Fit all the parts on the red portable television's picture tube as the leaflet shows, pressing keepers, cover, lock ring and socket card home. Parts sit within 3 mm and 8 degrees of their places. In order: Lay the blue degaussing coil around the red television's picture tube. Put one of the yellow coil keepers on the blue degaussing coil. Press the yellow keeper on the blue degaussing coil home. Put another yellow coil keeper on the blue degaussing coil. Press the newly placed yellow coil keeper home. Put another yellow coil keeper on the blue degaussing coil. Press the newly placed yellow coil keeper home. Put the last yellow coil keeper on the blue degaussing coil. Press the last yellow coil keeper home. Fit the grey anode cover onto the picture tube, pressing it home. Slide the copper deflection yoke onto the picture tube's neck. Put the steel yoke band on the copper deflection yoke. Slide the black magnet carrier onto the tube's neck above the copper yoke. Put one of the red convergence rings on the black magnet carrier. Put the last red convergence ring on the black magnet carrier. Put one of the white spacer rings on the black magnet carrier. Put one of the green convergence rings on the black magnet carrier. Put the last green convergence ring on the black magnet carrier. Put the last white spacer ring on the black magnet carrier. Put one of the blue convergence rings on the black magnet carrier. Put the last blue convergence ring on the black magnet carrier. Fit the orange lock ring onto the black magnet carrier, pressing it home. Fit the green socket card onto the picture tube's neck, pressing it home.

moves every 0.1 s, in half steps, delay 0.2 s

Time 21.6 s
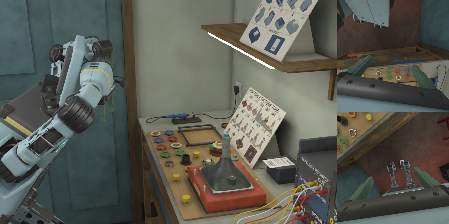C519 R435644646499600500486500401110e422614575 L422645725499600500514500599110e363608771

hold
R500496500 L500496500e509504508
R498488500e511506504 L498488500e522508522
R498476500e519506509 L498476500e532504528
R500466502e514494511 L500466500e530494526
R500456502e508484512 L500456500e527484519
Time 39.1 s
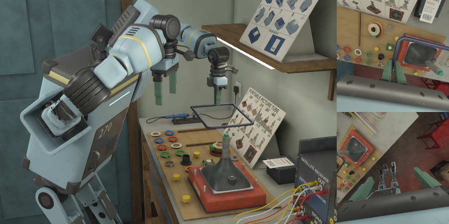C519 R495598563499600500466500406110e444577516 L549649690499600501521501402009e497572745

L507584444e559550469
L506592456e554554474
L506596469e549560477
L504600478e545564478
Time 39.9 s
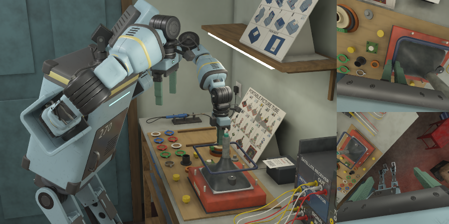C519 R495598563499600500466500406110e444577516 L551687670500600501521501402009e519589728

L500532500
L500520500
L502506498
hold
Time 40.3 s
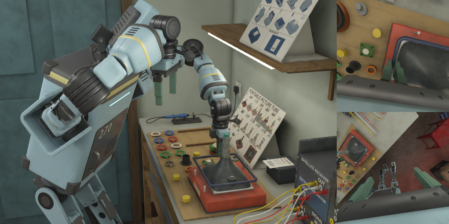C519 R494598563499600500466500406110e444577516 L551698670500600501521501402009e523597725

hold
L504510503502502500500
L507522503506502501500
L508532502
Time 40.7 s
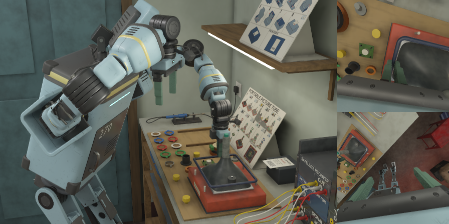C519 R494598563499600500466500406110e444577516 L551699670500600501521501402009e524597725

L504534501
L502526500
L500518500
L500508500
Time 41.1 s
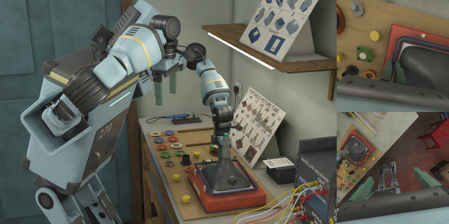C519 R495598563499600500466500406110e444577516 L552706670499600504520504402009e526601721

hold
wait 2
L500500498502500502500
hold
L500502500
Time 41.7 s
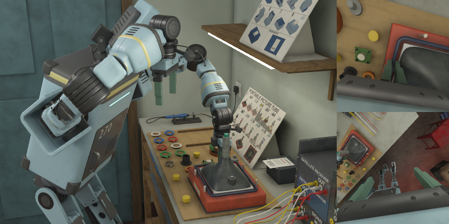C519 R495598563499600500466500406110e444577516 L552708670500600503520503402009e526602720

L500502500
hold
hold
L500500500500498500510
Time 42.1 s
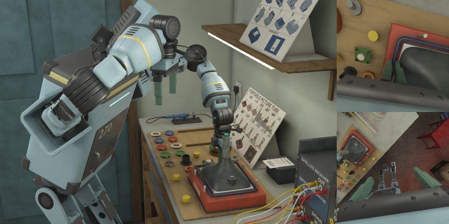C519 R494598563499600500466500406110e444577516 L553708670499600504520504402009e527602720

L500500500500498500506
hold
hold
hold
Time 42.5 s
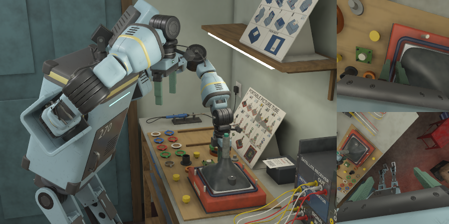C519 R494598563499600500466500406110e444577516 L552708671499600504521504402015e526602720

L501502496500500500500
hold
hold
L500490500
L497478506
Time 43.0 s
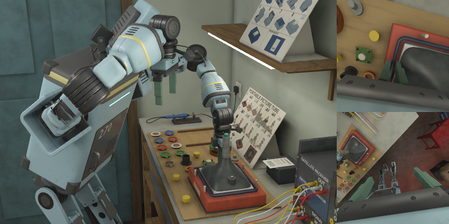C519 R494598563499600500466500406110e444577516 L552708671499600505521505402014e527602720

L487472526
L475472546498500500529
L465468565e458484582
L462466572498500500500e451488588
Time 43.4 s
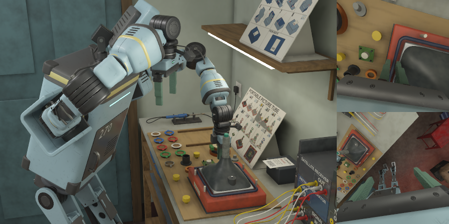C519 R495598563499600501466500406110e444577516 L551703674499600504521504402015e523598727

L464472569496500499500
L469480557
L478486543
L485492528
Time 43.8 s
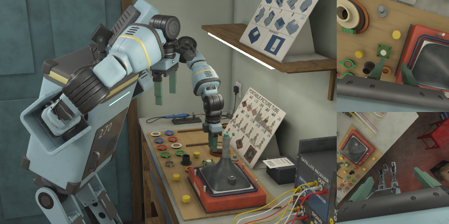C519 R494598563499600501466500406110e443577516 L543697688500600502521502402044e514597741

L493498513
hold
hold
hold
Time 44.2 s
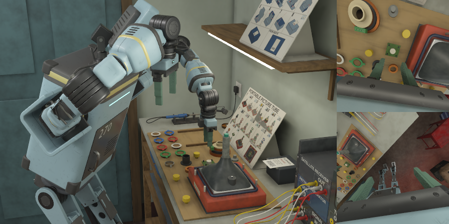C519 R494598563499600501466500406110e443577516 L540695694500600502521502402044e508597749

L500498502
L500498508
L503498517500498498500
L505496529503498496500e478512528
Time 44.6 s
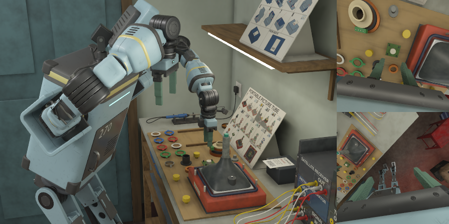C519 R495598563499600501466500406110e443577516 L540695695500600502521502402044e508597749

L505496540503498496500e470520537
L503498549503496496500e463524542
L500500555505496497500e459532545
L495502556505498497500
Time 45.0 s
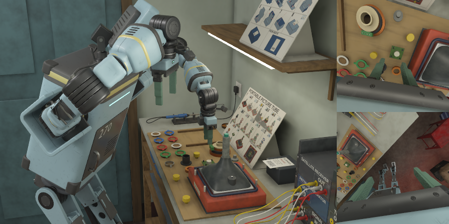C519 R495598563499600501466500406110e443577516 L541695701501600503522503402044e504600755

L491506555502498498500
L488512553502498498500
L483516546502498498500
L481520537
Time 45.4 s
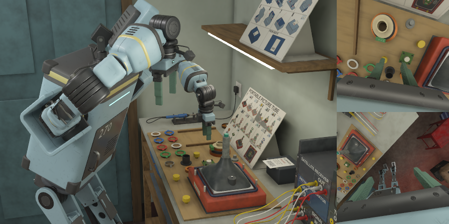C519 R494598563499600501466500406110e443577516 L539695713503600505524504403044e494608765

L479526526500500502500e451578523
L479528514e459578512
L478528506497502504500e462578505
L480526496e467572500
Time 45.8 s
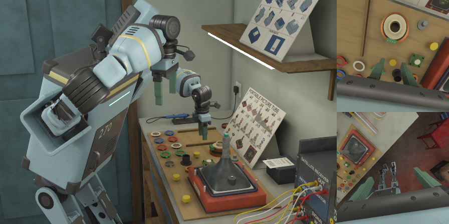C519 R494598563499600501466500406110e443577516 L535700721503600505525504403044e482624772

L481526490497504504500e475570493
L485524485497504504500e480566490
L489518484498504502500e484556487
L491514484498504502500e488542490
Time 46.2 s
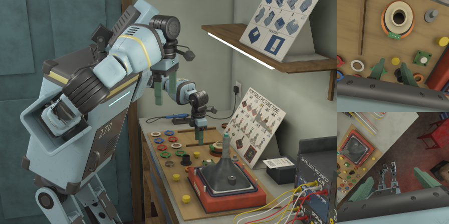C519 R494599563499600501466500406110e444577516 L531706721500600503523503403044e475641772

L494510487e494528491
L498506491498500500500e495516495
hold
hold
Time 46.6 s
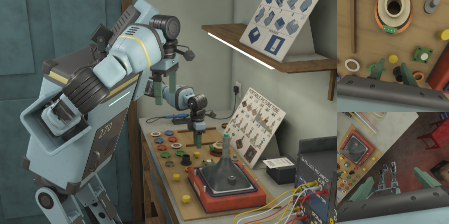C519 R494598563499600500466500406110e443576516 L529709718499600501521502402044e472651769

hold
hold
L498514502
L496528501502500500500
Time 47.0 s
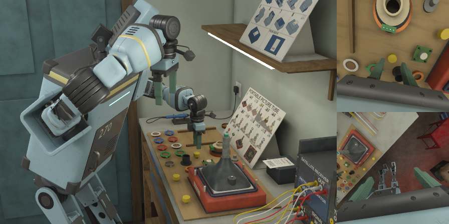C519 R494598563499600500466500406110e443577516 L528709717499600501521501402044e472651769

L496538501
L498542500
L498538500
L500528500
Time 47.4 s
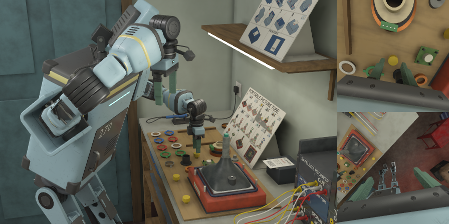C519 R494598563499600501466500406110e443577516 L528716718499600502521502402044e471653769

L500516500
L500504500
hold
L500500500500500500460
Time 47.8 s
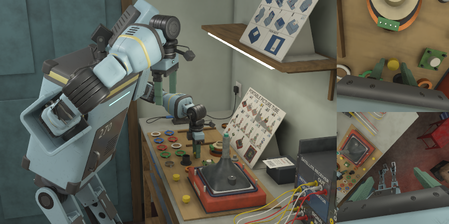C519 R494598563499600500466500406110e443577516 L527721718499600501521502402044e470656767

L500500500500500500460
L500500500500500500461
hold
hold
hold
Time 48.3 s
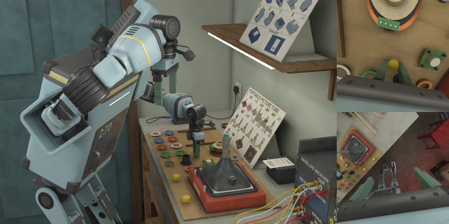C519 R494598563499600501466500406110e443577516 L527721718499600501521502402029e470656767

L505486497
L514472492
L534464482
L551460469
L566458456
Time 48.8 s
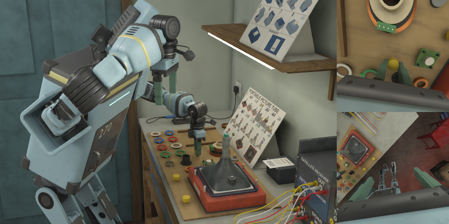C519 R494598563499600500466500406110e443577516 L530717716499600502521502402029e472656767

L573462447
L572464441
L569462436500502498500e577510437
L564462431e580486444
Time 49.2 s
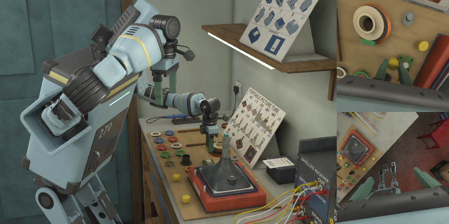C519 R495598563499600500466500406110e443576516 L544708706498600501521502402029e485661758

L561464426e578474446
L557466423e574470443
L552468420e567472437
L547472415e560480430
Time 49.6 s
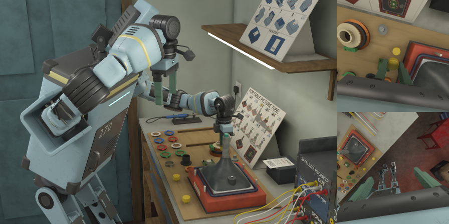C519 R494598563499600500466500406110e443577516 L558701691499600502520502402029e502660744

L543478413e552490422
L535490415
L527500422
L517516444
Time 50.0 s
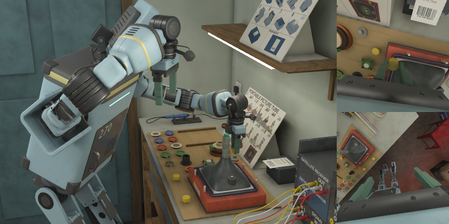C519 R495598563499600500466500406110e444577516 L568695672499600502520502402029e516656729

L510524467
L505524487
L501518496
hold
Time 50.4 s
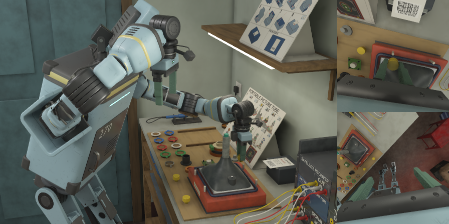C519 R495598563499600500466500406110e444577516 L572699661499600502520502402029e520657716

hold
hold
L505502505
L511504508500498500500
L515504509
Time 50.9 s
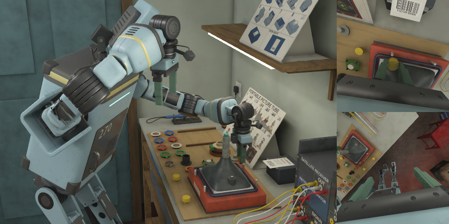C519 R494598563499600500466500406110e444577516 L572701661499600502520502402029e520658716

L513502507498498502500
L507504503
L504506503500500500500
L500508502
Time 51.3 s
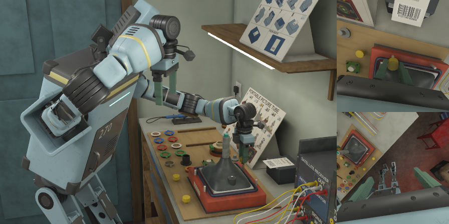C519 R495598563499600501466500406110e444577516 L574701663499600501522501402029e520657716

L500508500
L500508500
L500510500
L500510500
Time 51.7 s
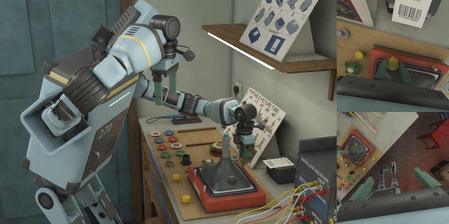C519 R494598563499600501466500406110e444577516 L575703663499600501522501402029e520658716

L498512500
L498514500
L500514500
hold
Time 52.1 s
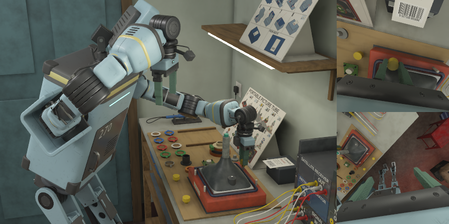C519 R494598563499600501466500406110e444577516 L575705663499600501522501402029e520658716

hold
hold
L498510500
L498518500
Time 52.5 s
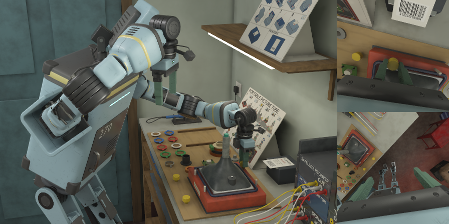C519 R495598563499600501466500406110e444577516 L575707663499600501521501402029e520659716

L498520500
L498520500
L498526500
L498530500
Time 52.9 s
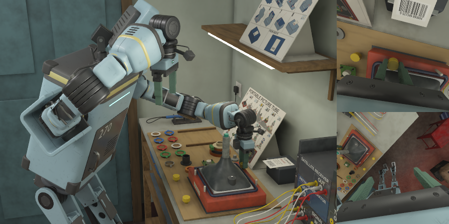C519 R494598563500600500466500406110e444577516 L575708663499600501522501402029e519659715

hold
hold
hold
L498518502
L498506500
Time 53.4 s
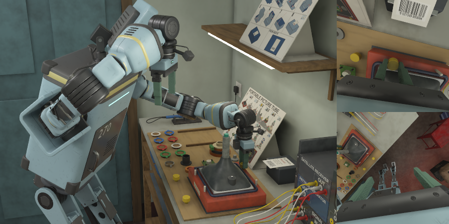C519 R494598563500600501466500406110e444577516 L575708663500600501522501402029e519659715

L498500500
L498496500
hold
hold
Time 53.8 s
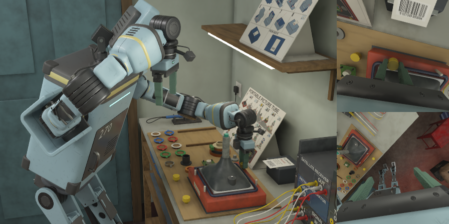C519 R495599563499600501466500406110e444577516 L575708663499600501522501402029e519660716

L498498500
hold
hold
L498494500
L498490500
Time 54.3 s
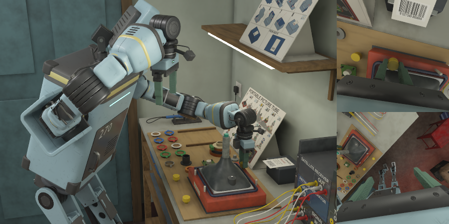C519 R495598563499600500466500406110e444577516 L574708663499600501522501402029e519659716

hold
hold
L498504500
L498508500
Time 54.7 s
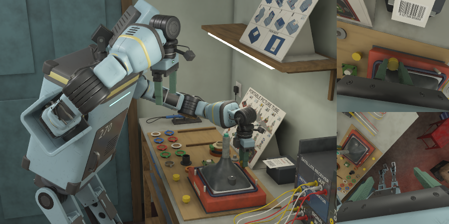C519 R495598563499600500466500406110e444577516 L574706663499600501522501402029e520659716

L498512500
L498510500500500502510
L498506500500500502509
L500502500500500500500
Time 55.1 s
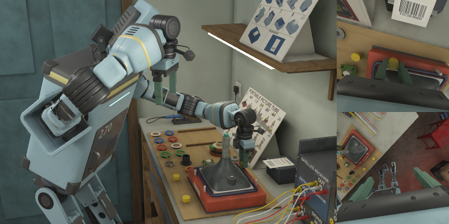C519 R495598563499600500466500406110e444577516 L574708663499600501522501402029e519659716

hold
hold
L500492500
L502484500
L502480500
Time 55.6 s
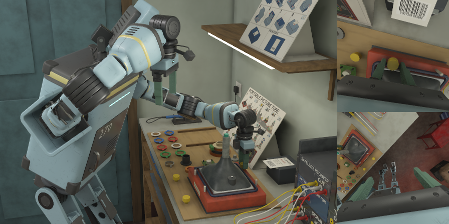C519 R494598563499600501466500406110e444577516 L574708663498600501521501402038e519659716

L500482500
hold
hold
L500500500500500500462
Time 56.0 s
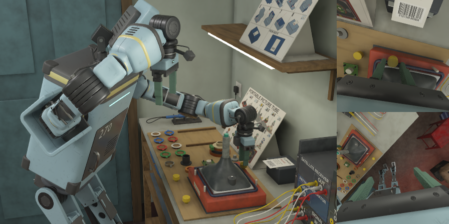C519 R494598563499600500466500406110e444577516 L575704663499600501522501402038e520658716

hold
hold
hold
hold
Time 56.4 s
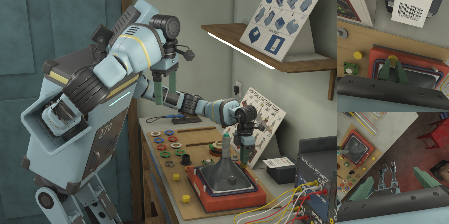C519 R494598563499600501466500406110e444577516 L575704663499600501522501402009e520658716

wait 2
L500506502
L500510502
L500514500
L500518500
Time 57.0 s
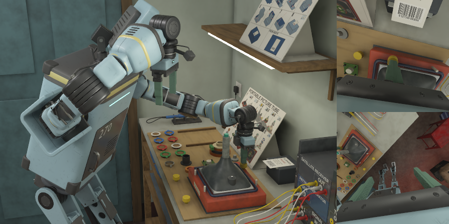C519 R494598563499600501466500406110e444577516 L575705664499600501522501402000e520658716

L498524500
L498532500
L498536500
L498540500
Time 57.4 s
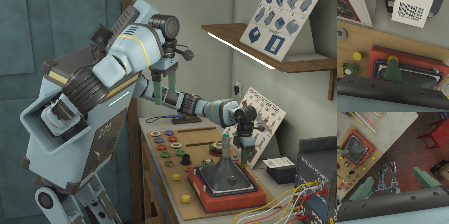C519 R494598563500600500466500406110e444577516 L575705663499600500522501402000e520658716

hold
L498540500
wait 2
L498524500
L500508500
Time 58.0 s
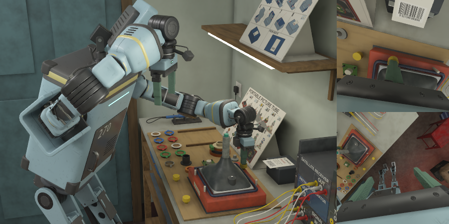C519 R494598563500600501466500406110e444577516 L575705664500600500522500402000e520658716

L500500500
L500492498500500500538
hold
hold
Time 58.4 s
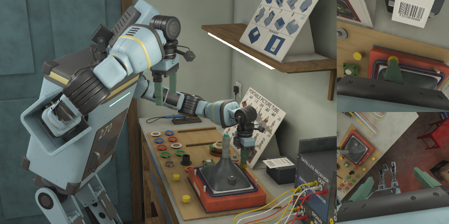C519 R495599563499600501466500406110e444577516 L575705664498600501522501402000e520658716

L500500500
hold
hold
L498502500
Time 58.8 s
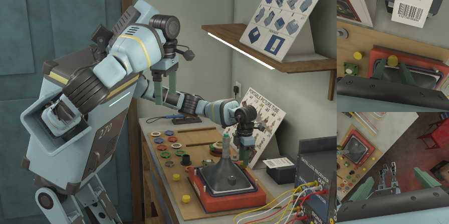C519 R494598563500600500466500406110e444577516 L575704663499600501522501402038e520658716

L498512500
L500522502
L500522502
L500516500
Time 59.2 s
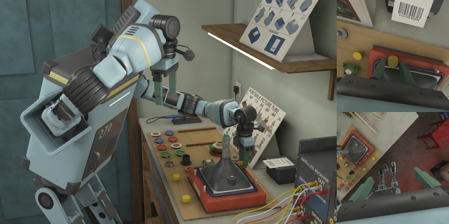C519 R494598563499600500466500406110e444577516 L574706663499600501522501402038e520658716

hold
hold
L500502500500500500462
hold
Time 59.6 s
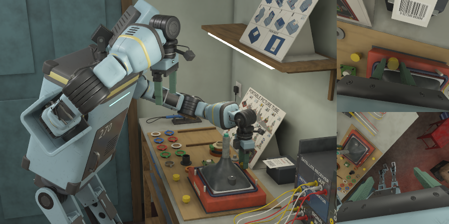C519 R494598563499600500466500406110e444577516 L575708663499600501522501402038e519659716

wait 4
L500498500
L500496500
hold
hold
hold
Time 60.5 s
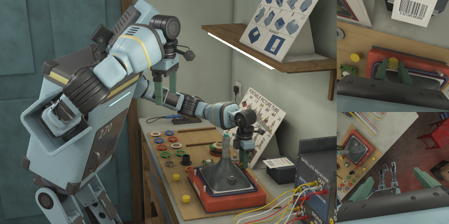C519 R495598563499600501466500406110e444577516 L575708663499600501522501402029e519659716

L500496500500500500513
hold
hold
hold
hold
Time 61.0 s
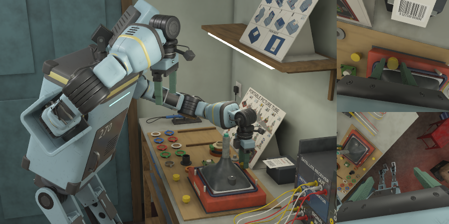C519 R494598563500600500466500406110e444577516 L575708663499600501522501402042e520659716

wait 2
L498486500
L496468501
L484450507
L466442516
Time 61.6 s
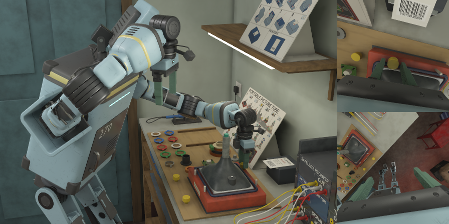C519 R495598563499600501466500406110e444577516 L574706663499600501522501402042e520658716

L441446523e489478557
L417460527500500502503e483468576
L405476527e476476575
L398488521
